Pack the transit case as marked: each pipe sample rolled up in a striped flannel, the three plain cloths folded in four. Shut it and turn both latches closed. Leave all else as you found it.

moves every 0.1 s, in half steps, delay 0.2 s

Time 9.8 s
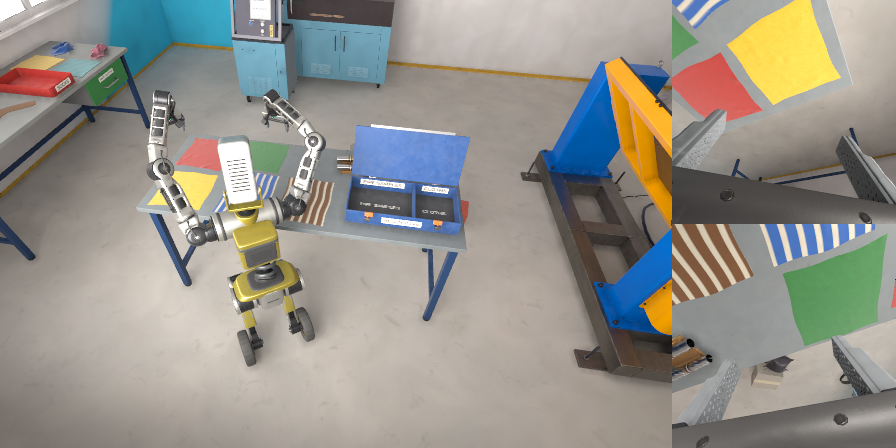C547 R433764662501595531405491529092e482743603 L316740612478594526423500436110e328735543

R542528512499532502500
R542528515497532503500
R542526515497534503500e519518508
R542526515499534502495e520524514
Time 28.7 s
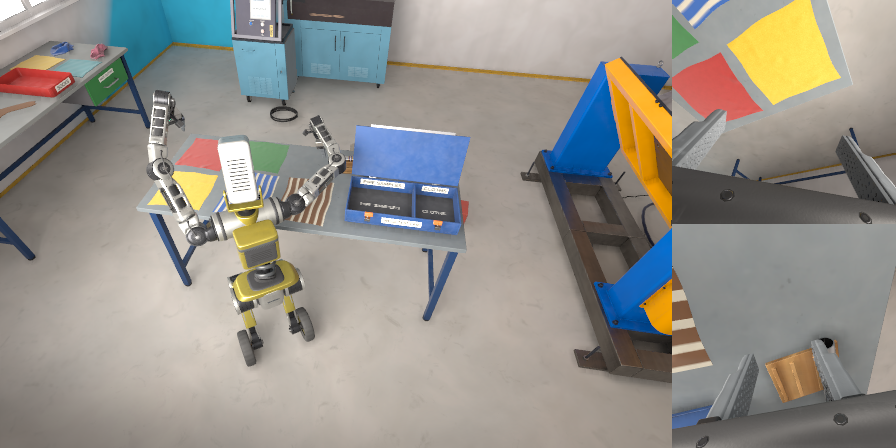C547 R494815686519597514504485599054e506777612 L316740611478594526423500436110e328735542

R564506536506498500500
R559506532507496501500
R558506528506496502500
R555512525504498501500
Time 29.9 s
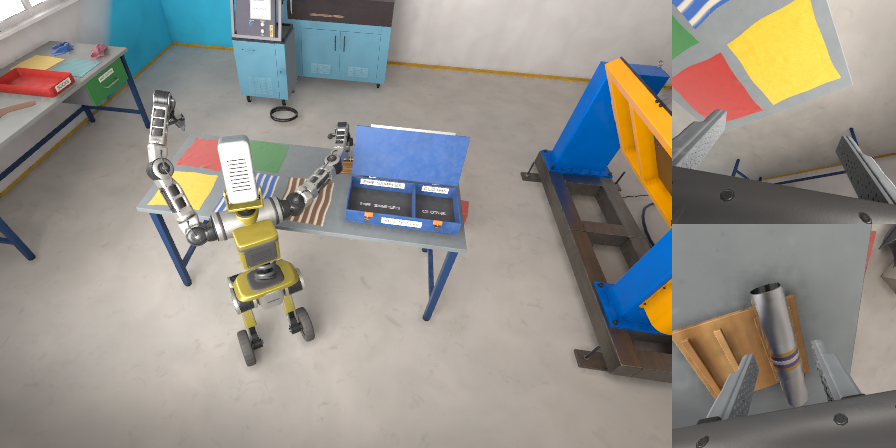C547 R523829699516597520501479598054e502784617 L316740611478594526423500436110e328735542

R500506500
R502508501
R503510503
R503512503
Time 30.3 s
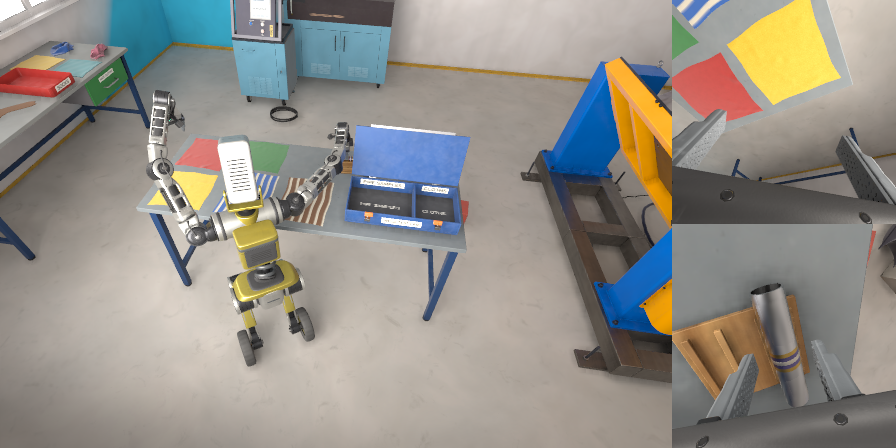C547 R523830699516597520502479598054e502784617 L316740611478594526423500436110e328735542

R500512503500500500497
R500510503
R502510504
R503512503
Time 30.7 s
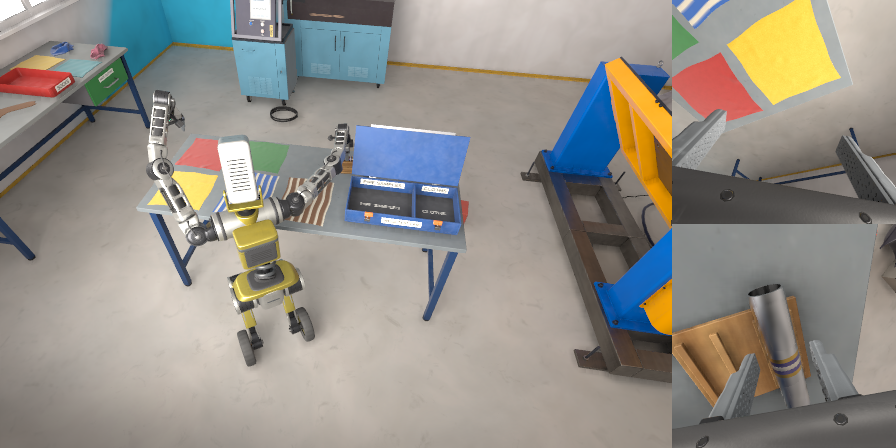C547 R524832700516597520502479598051e501785618 L316740612478594526423500436110e328735542

R502512501
R502510501500498500500
R500510503
R502510504
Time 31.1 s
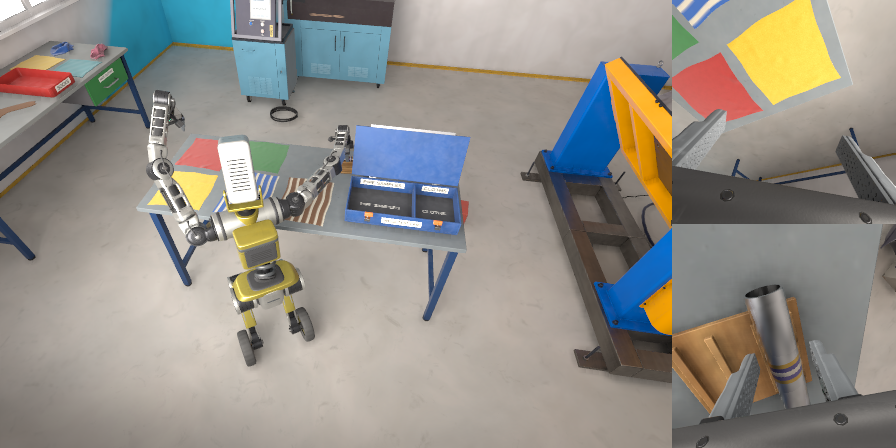C547 R524835700516597520501479598051e501786618 L316740611478594526423500436110e328735542

R502510504
R502510501
R500508500
hold
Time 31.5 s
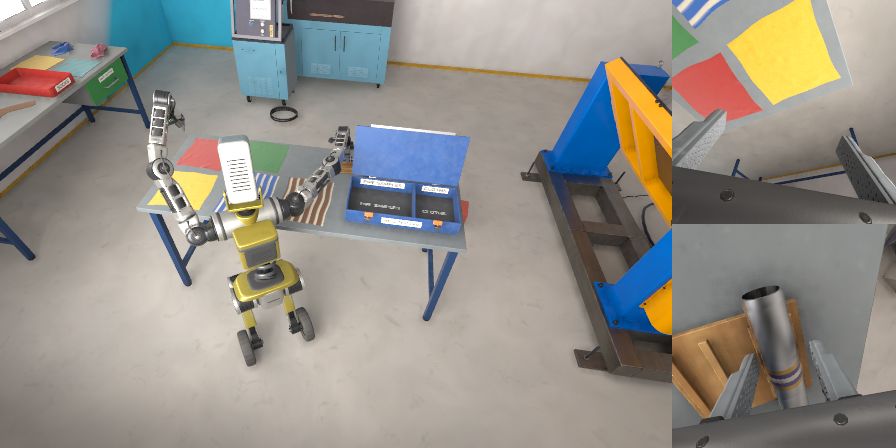C547 R525837701516597520501479598051e500787619 L316740612478594526423500436110e328735542

hold
hold
R500498500500500500491
hold
R500500500500500500491
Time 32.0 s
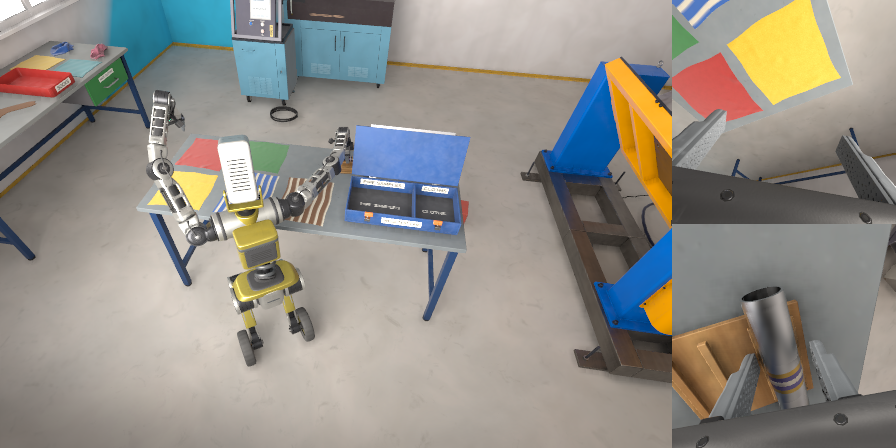C547 R525837701516597520501479598045e500787619 L316740612478594526423500436110e328735542

hold
R500500500500500500491
hold
hold
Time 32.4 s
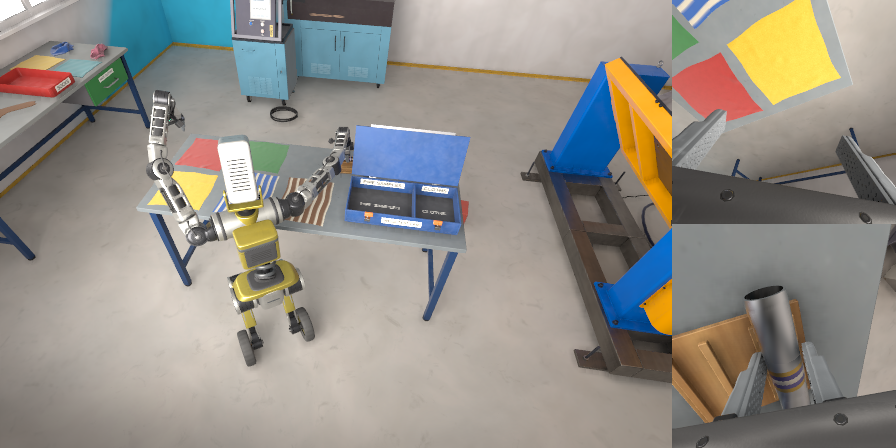C547 R525837701516597520501479598034e500787619 L316740612478594526423500436110e328735542

hold
R500500500500500500491
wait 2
R493460496
R485426490
R475426484
R464448480
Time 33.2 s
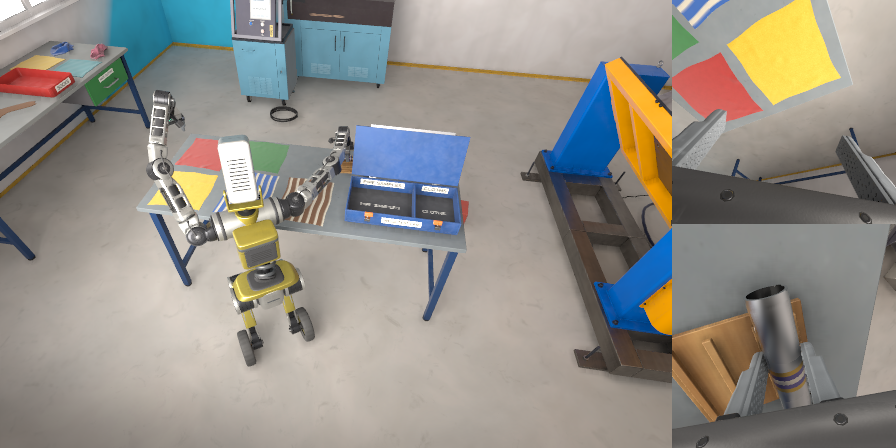C547 R524832700516597520501479598034e501784618 L316740612478594526423500436110e328735542

R447464476
R430472472e525486474
R418476467
R413478463
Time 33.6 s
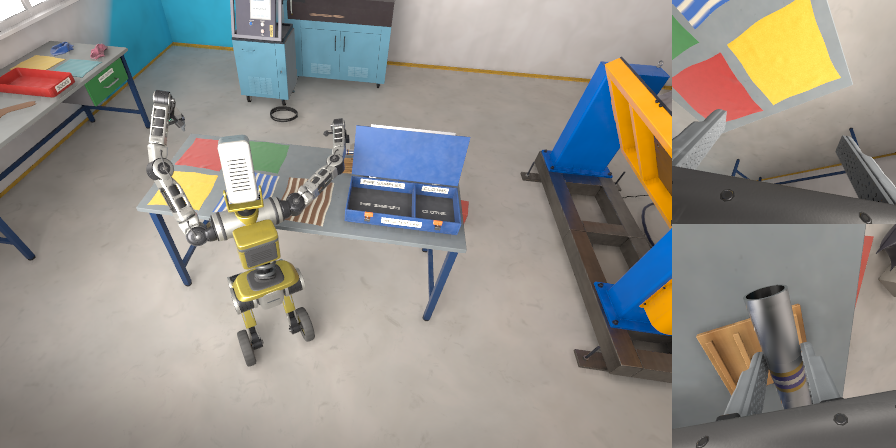C547 R514821695516597520501479598034e507781612 L316740612478594526423500436110e328735542

R414482456
R419488450499500502500
R434492444
R448496440496502502500
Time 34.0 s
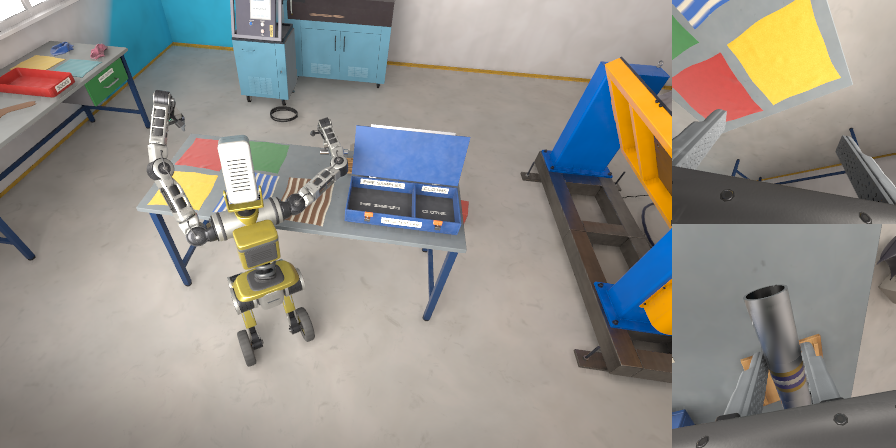C547 R495817687516596521501479598034e510780609 L316740612478594526423500436110e328735543

R458498435494504500500
R464500431494504500500
R466500429493504502500
R464500428492504501500
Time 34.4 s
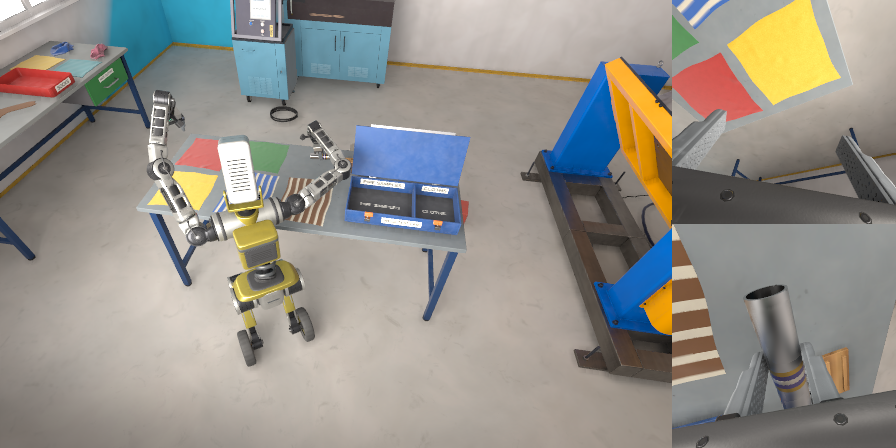C547 R484816673517597518503481598034e515783605 L316740612478594526423500436110e328735543

R464502428492504501500
R465502426492504501500
R467504425492504501500e512504486
R466506422492504501500e510504488
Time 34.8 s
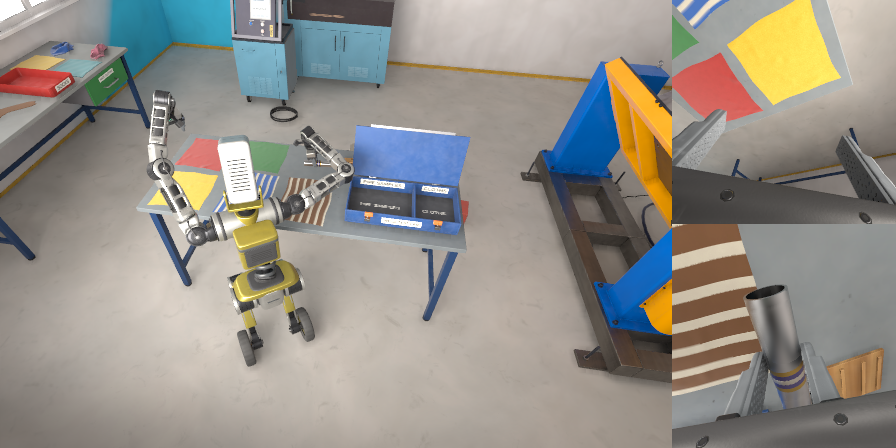C547 R476817657516598513506486599034e517786602 L316740612478594526423500436110e328735543

R466506419492504501500e508506491
R466508419492504501500e506504492
R468510418490504502500
R469512416490504502500
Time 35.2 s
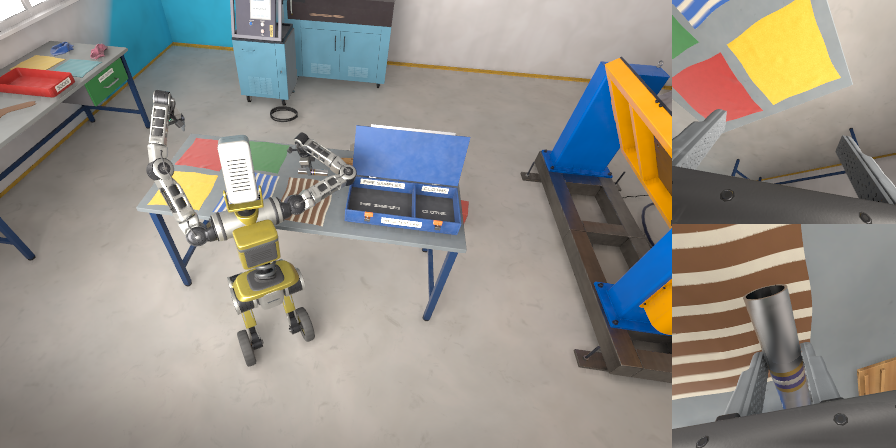C547 R469818640516598508509490599034e519787600 L316740612478594526423500436110e328735543

R470516415492504501500
R473518411492504501500
R472520409492504501500
R476520414492504501500
